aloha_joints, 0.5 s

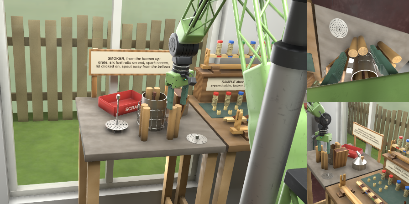R joints -4 28 114 -1 38 -26, 743 44 146, 1 -1 -100, -50 87 -1, 68. Torso joints 575. Base. Camera -446 497 681, 88 -27 -39, -25 -96 9
[-0.067, 0.486, 1.995, -0.009, 0.655, -0.450, 0.65, 0.575, 0.000, 0.000, 0.000]

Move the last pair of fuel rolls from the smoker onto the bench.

[-0.094, 0.506, 1.815, -0.009, 0.816, -0.207, 0.70, 0.575, 0.000, 0.000, 0.000]
